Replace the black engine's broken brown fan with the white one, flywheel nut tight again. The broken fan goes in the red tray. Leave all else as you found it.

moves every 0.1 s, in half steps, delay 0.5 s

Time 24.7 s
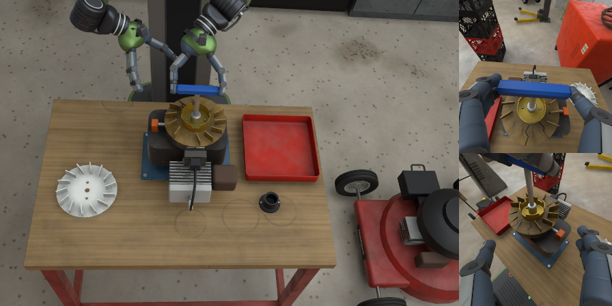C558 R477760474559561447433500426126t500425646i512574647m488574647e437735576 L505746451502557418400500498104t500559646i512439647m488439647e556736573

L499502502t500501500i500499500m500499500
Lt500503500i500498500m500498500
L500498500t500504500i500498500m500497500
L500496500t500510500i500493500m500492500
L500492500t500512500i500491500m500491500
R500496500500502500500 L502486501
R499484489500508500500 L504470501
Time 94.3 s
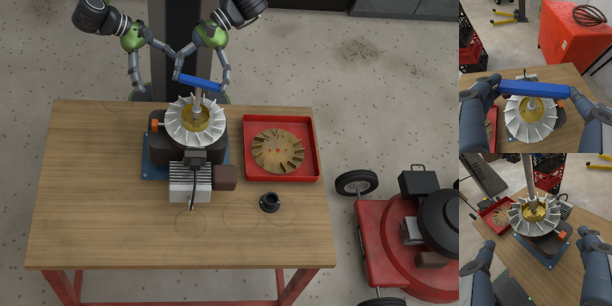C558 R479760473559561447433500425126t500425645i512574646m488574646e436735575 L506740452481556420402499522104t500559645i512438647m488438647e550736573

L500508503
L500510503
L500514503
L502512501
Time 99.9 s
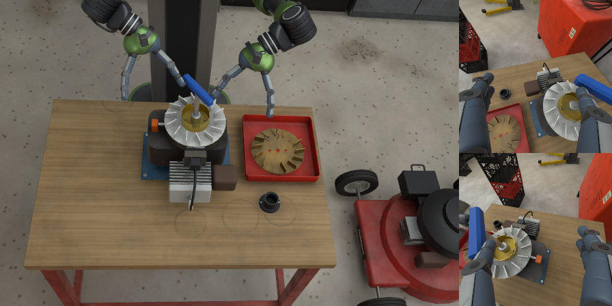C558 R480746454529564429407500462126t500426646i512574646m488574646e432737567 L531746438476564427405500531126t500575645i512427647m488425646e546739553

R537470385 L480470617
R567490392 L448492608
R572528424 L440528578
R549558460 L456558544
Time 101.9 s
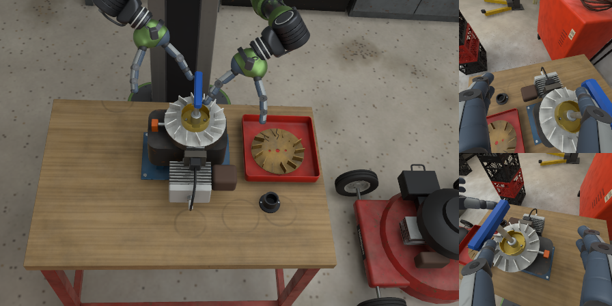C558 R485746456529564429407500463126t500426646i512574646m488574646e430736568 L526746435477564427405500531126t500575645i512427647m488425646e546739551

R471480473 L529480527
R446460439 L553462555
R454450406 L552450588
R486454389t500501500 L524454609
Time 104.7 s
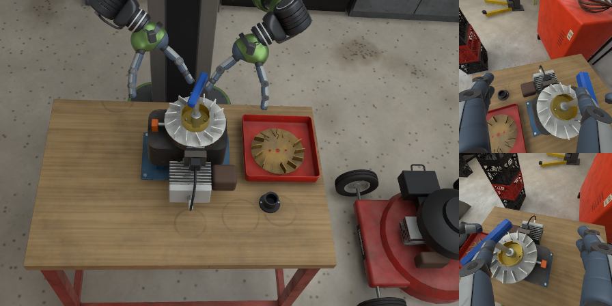C558 R483739442529564429407500462126t500425645i512574646m488574646e435739549 L529739448477564427405500530126t500575645i512427647m488425646e544738563

R408510532 L580510458
R400502560 L577502439
R423502592 L553498422
R459500614 L528498414
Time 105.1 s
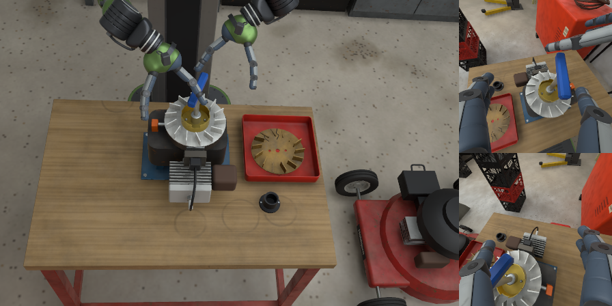C558 R492743430529564429407500462126t500425645i512574646m488574646e438738541 L521743460477564427405500530126t500575645i512427647m488425646e544735577

R502498616t500501500 L495496412
R536498603 L466498419
R563498574 L438498437
R569496542t500499500 L428496461
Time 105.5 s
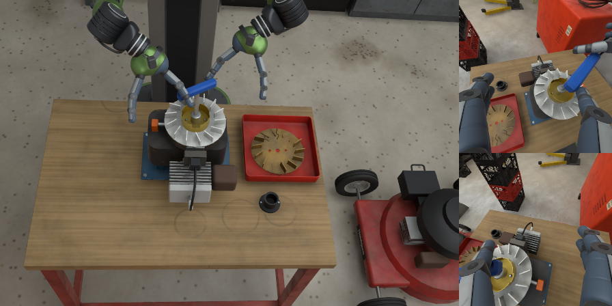C558 R479745435529564429407500462126t500424645i512574646m488574646e435739551 L533746453476564427405500531126t500576645i512427647m488425646e542738565

R528478495 L466480503
R482460453 L517462545
R471450413 L536452585
R492454391 L521452609
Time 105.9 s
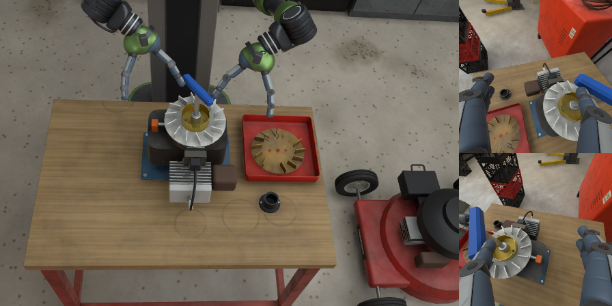C558 R479745453529564429407500462126t500426646i512574646m488574646e432737567 L532746439476564427405500531126t500575645i512427647m488425646e546739553

R537470385 L480468617
R566490394 L448490608
R570528426 L440528578
R549558460 L457558545
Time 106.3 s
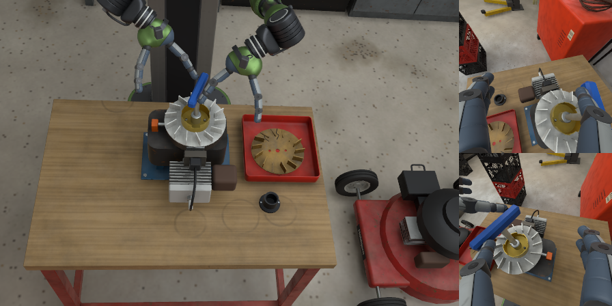C558 R483742451529564429407500462126t500425645i512574646m488574646e433738561 L528742439477564427405500531126t500575645i512427647m488425646e545739555

R496554489 L508554509
R444532508 L555532484
R408510532 L580510458
R400502560 L577502439
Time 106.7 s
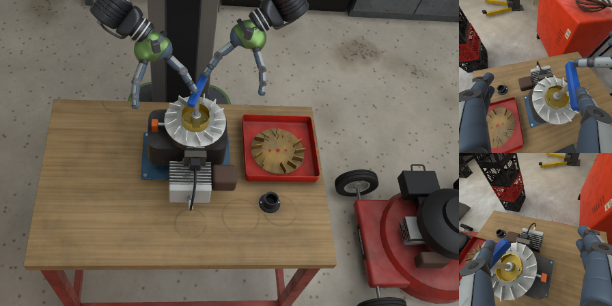C558 R488738433529564429407500462126t500425645i512574646m488574646e438738541 L525738457477564427405500530126t500575645i512427647m488425646e543736572

R424502593 L553500422
R459500614t500501500 L527498413
R502498616 L492496413
R534498602 L466496419
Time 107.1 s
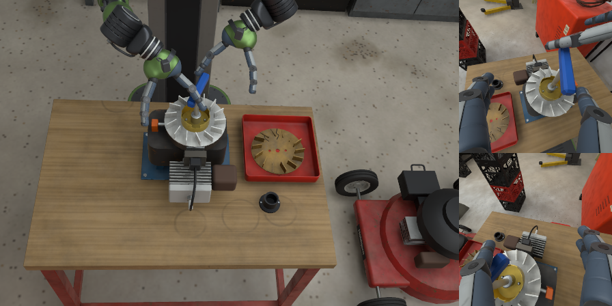C558 R487745431529564429407500462126t500424645i512574646m488574646e437738544 L526746458476564427405500531126t500576645i512427647m488425646e542736573

R563498574 L439498439
R575500547t500499500 L425498458
R559498526 L437500478
R534500513
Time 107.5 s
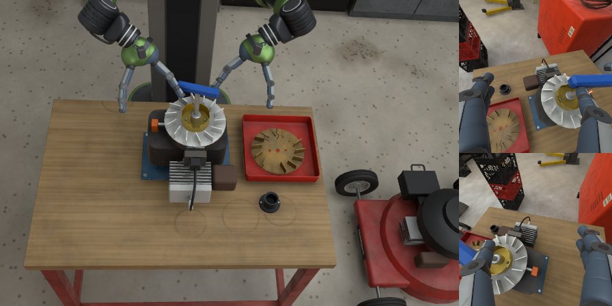C558 R476746447529564429407500462126t500425646i512574646m488574646e434738561 L534746444476564427405500531126t500576645i512427647m488425646e545738558

hold
L497498503
hold
hold
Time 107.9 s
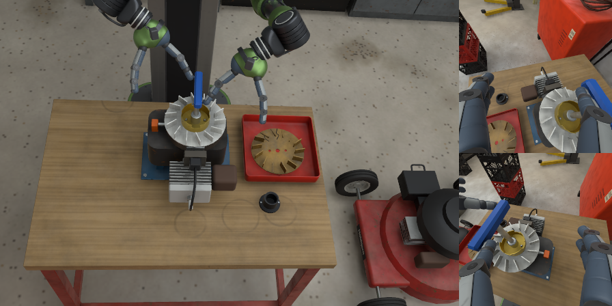C558 R485746456529564429407500463126t500426646i512574646m488574646e430736568 L526746435477564427405500531126t500575645i512427647m488425646e546739551

R469478471 L529480527
R445458441t500499499 L553460555
R454448406 L553450589
R486454389 L524452609
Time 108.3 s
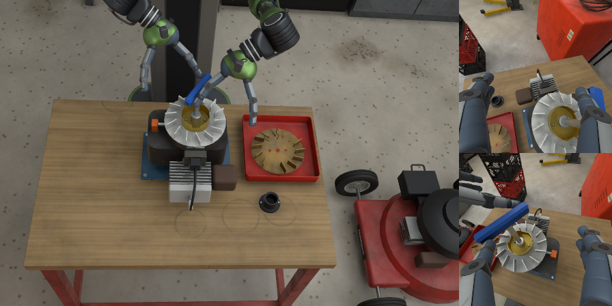C558 R488746457529564429407500462126t500425646i512574646m488574646e429736568 L523746435477564427405500531126t500575645i512427647m488425646e546739551

R535470383 L480470617
R568490395t500501500 L447490610
R572526427 L439528579
R551556462 L457558545
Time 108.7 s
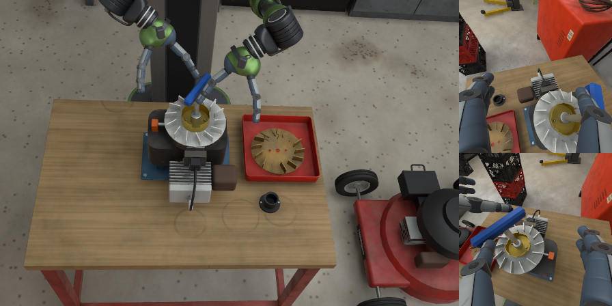C558 R483742452529564429407500462126t500425645i512574646m488574646e433738561 L527742439476564427405500531126t500575645i512427647m488425646e545739555

R496554489 L508554509
R444532508 L557532482
R408510532 L580508458
R400502560 L577500439
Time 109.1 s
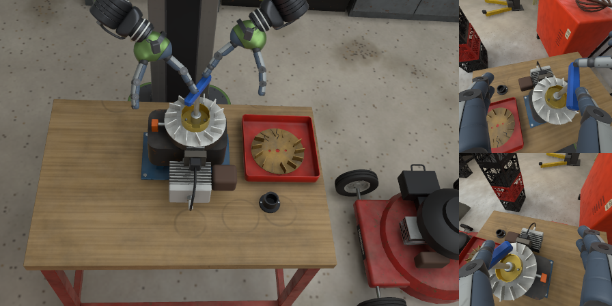C558 R488738433529564429407500462126t500425645i512574646m488574646e438738541 L525738457477564427405500530126t500575645i512427647m488425646e543736572

R424502593t500500501 L553498424
R459500614 L528498414
R502498616 L494498411
R534498602 L465498418
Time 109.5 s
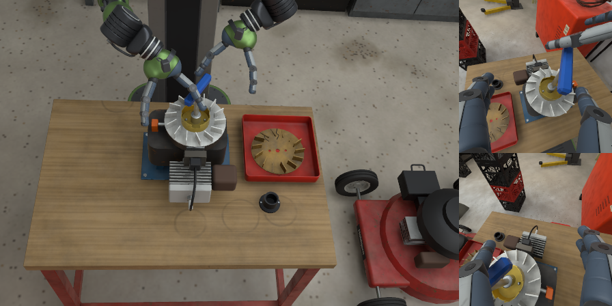C558 R485745431529564429407500462126t500425645i512574646m488574646e437738544 L528746457476564427405500531126t500575645i512427647m488425646e542736573

R563498574 L438498437
R569496542 L430496462
R529478496 L468480504
R482460453t500499499 L517462545
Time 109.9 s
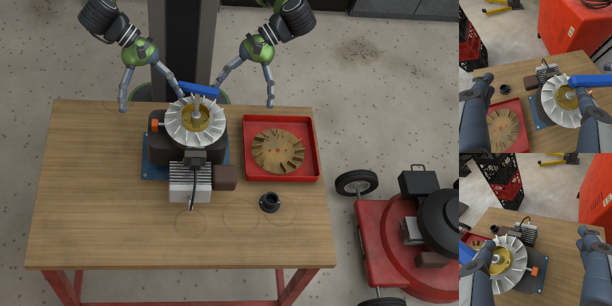C558 R476746445529564429407500462126t500425646i512574646m488574646e434738561 L535746445476564427405500531126t500575645i512427647m488425646e545738558

R470450415 L536452585
R492454391 L521452609
R537470385 L480470617
R567490392 L448490608
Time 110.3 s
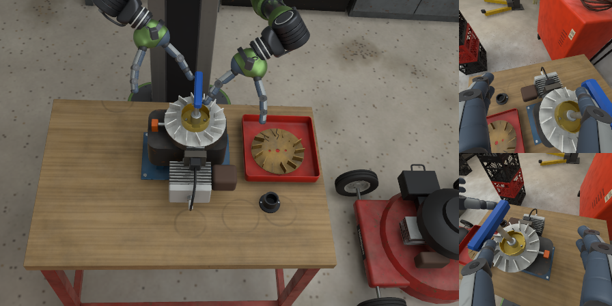C558 R485745456529564429407500462126t500426646i512574646m488574646e430737567 L526746436477564427405500531126t500575645i512427647m488425646e546739552

R570528426 L440528578
R549558460 L456558544
R496554489 L506554508
R444532508 L555532484
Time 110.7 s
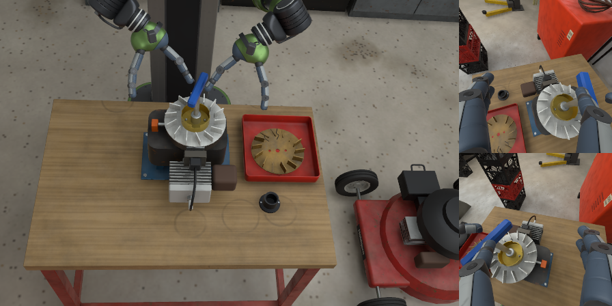C558 R483738442529564429407500462126t500425645i512574646m488574646e435739549 L529739448477564427405500530126t500575645i512427647m488425646e544738563

R408510532 L580510458
R400502560 L577500439
R423502592t500501501 L553498422
R459500614 L528498414
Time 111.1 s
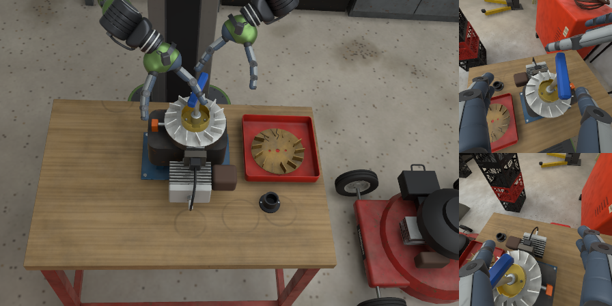C558 R492743430529564429407500462126t500425645i512574646m488574646e438738541 L521743460477564427405500530126t500575645i512427647m488425646e544735577

R502498616 L495498412
R536498603 L466498419
R563498574 L438498437
R575500547 L424498457
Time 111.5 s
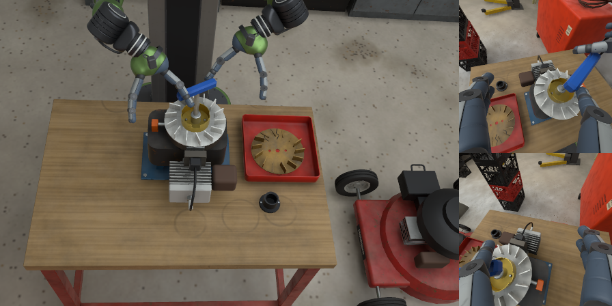C558 R479745435529564429407500462126t500424645i512574646m488574646e435739551 L533746453476564427405500531126t500576645i512427647m488425646e542738565

R558498525t500499499 L437498478
R534500513
hold
hold
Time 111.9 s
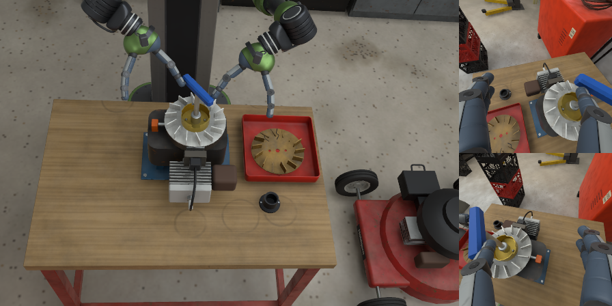C558 R479745453529564429407500462126t500426646i512574646m488574646e432737567 L532746439476564427405500531126t500575645i512427647m488425646e546739553

hold
Rt500499500
R483488486 L516490516
R455468457t500499500 L543472539
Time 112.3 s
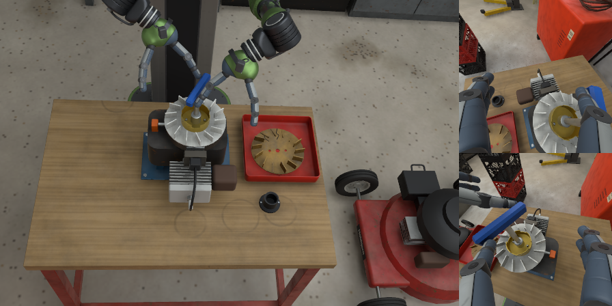C558 R488746457529564429407500462126t500426646i512574646m488574646e429736568 L523746434477564427405500531126t500575645i512427647m488425646e546739551

R448452425 L553456571
R468450398 L540450599
R511462384t500501500 L501460613
R555478385 L460478616
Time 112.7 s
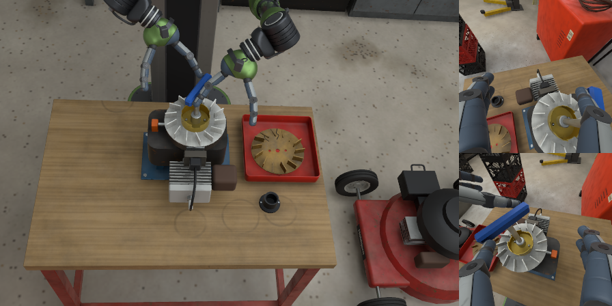C558 R488746457529564429407500462126t500425645i512574646m488574646e429737567 L523746435476564427405500531126t500575645i512427647m488425646e546739551

R572508409 L440510596
R565544445 L443546562
R525558477 L480558527
R474544497 L531542497
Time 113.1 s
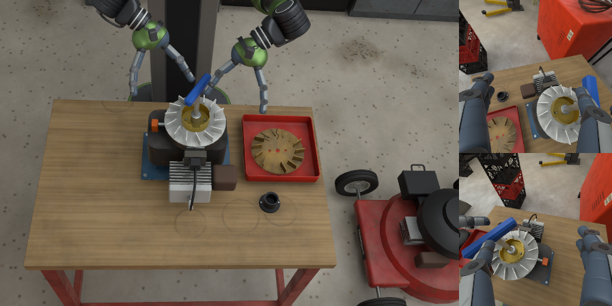C558 R482739445529564429408500462126t500424645i512574646m488574646e435739552 L530739446476564427405500531126t500575645i512427647m488425646e544738561

R430520515 L567520476
R406504534 L579504456
R410502563 L566500440
R431500591 L546498426
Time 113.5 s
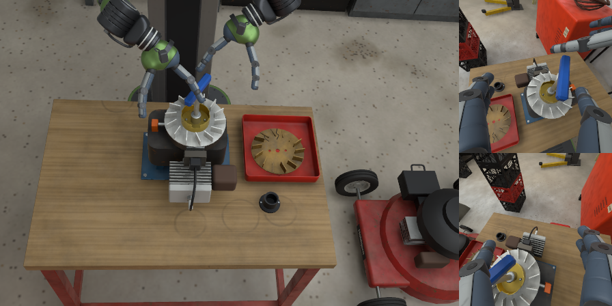C558 R492741430529564429407500462126t500425645i512574646m488574646e438738540 L522742459477564427405500530126t500575645i512427647m488425646e544735576

R464500608 L521498419
R500498609 L496498418
R522498592 L480498428
R530498564 L471498447
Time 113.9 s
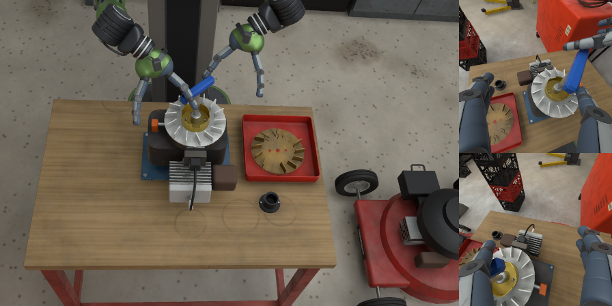C558 R482745433529564429407500462126t500425645i512574646m488574646e436739547 L531746455476564427405500531126t500575645i512427647m488425646e542737569

R529498540t500499500 L470498464
R528500523 L468498476
R527500518t500496499 L467498483
R528500513t500494498 L468498489
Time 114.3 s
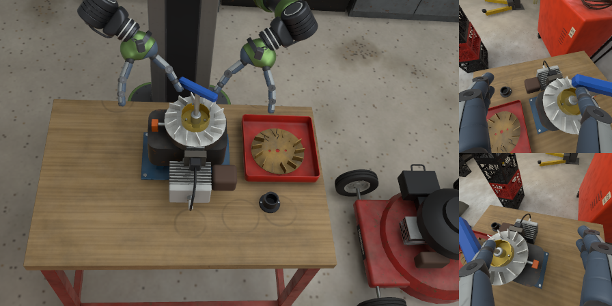C558 R476746449529564429407500462126t500425645i512574646m488574646e434737565 L534746442476564427405500531126t500576645i512427647m488425646e545739555

R528500510t500492497 L467500493
R526500506t500490496 L469500497t500505498
R526502503t500488495 L469500500t500507497
R526500501t500487494 L470500501t500509496
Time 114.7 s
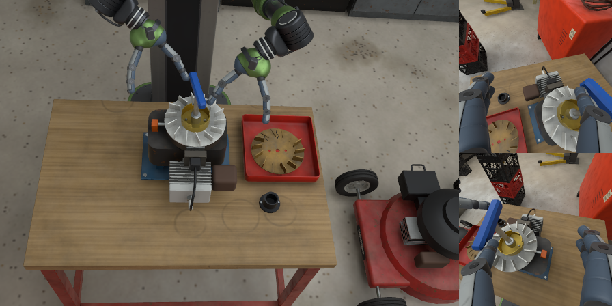C558 R481745455529564429407500463126t500430648i512574646m488574646e431736569 L529746436476565427405500531126t500572647i512427647m488425646e546739551

R527500499t500487494 L472500505t500511496
R527500496t500485493 L474500507t500513495
R525502495t500483492 L474500509t500515494
R525502492t500481491 L474500509t500517493
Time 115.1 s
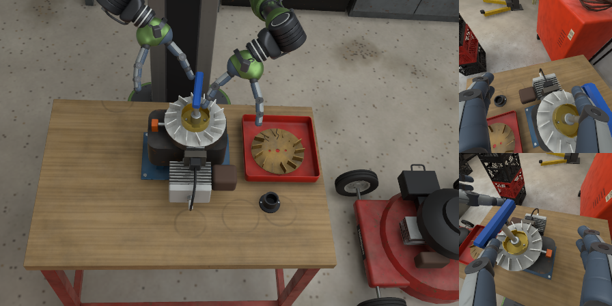C558 R485745457529564429407500462126t500430648i512574646m488574646e430736569 L525746435476564427405500531126t500569648i512427647m488425646e546739550

R522502492t500480490 L478500510t500519492
Rt500479490 Lt500521491
R514500496t500478489 L488500508t500522489
Lt500523488
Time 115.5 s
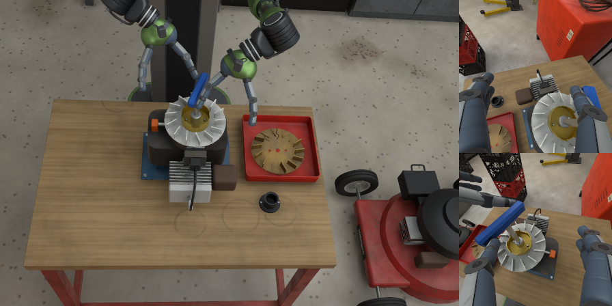C558 R487745457529564429408500462125t500432648i512574646m488574646e430737567 L522746435477564427405500531123t500567649i512427647m488425646e546739551

Rt500479489 Lt500524487
Lt500524487
Rt500481490 Lt500524487
Lt500523487
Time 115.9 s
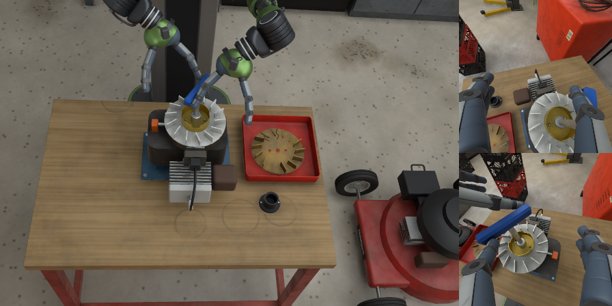C558 R489746456530564430408500461126t500429647i512574646m488574646e430737566 L520746435477564427405501530124t500568649i512427647m488425646e546739552

R504496498 L498498512t500523487
R496496499t500489493 L512498510t500523487
R484490500t500497497 L521488510
R480474502t500501500 L514470512
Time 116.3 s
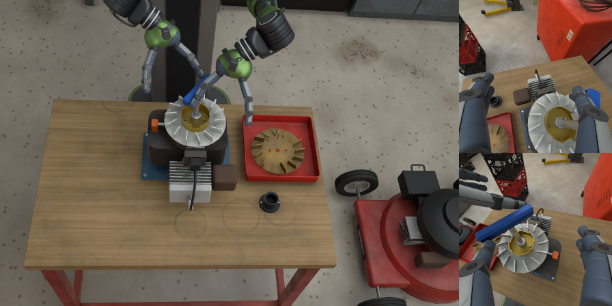C558 R489746456530565430408499460126t500423645i512574646m488574646e430737566 L520746435477564427405501530126t500572647i512427647m488425646e546739552

R470460501t500504502 L503454515502496501500t500514491
R453448500t500506504 L489448517502486501500t500509494
R429452498t500509505 L479456522504474501500t500506496
R400468497t500509505 L476472522504462501500t500491505
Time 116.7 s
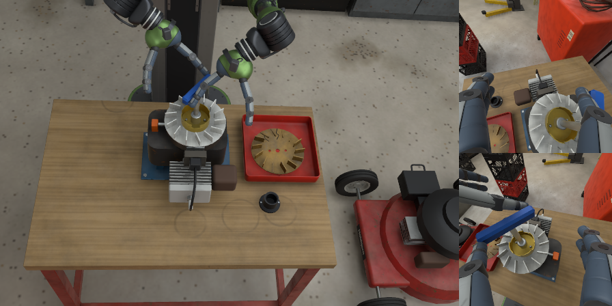C558 R489746456530564430408499460126t500412639i512574646m488574646e430737567 L521746434478564427404501529126t500579644i512427647m488425646e546739552

R383492493498502499500 L474488522504456501500t500485509
R377512491496504499500t500504502 L472494524503452503500t500485508
R381528486493508499500 L472498524503452503500t500491505
R392542482488512498500 L472496524503452503500
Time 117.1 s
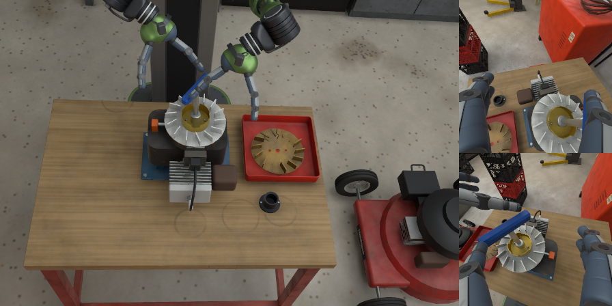C558 R484740456529564429408500462126t500416641i512574646m488574646e432737566 L522740436481565426403500525126t500592636i512427647m488425646e546739552

R410546482490514497500 L474498525503452503500t500498501
R435542484490512497500 L472498524503452503500
R458530488493510499500 L474498522503450503500
L474496522503450503500
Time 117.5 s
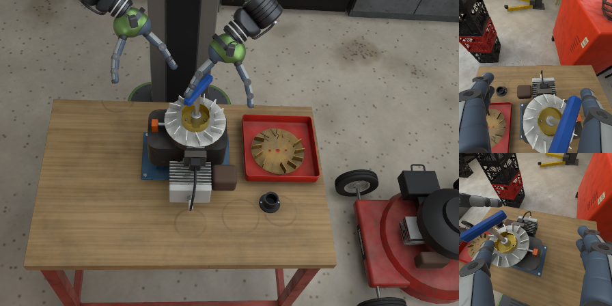C558 R466738455529563428407500463126t500424645i512574646m488574646e437737568 L518738439499567426400499501126t500578644i512427647m488425646e547738558

L474496522504450501500
L474498522504452501500
R500498503500500500500 L474498522504452501500
R500498503 L475498521503450503500
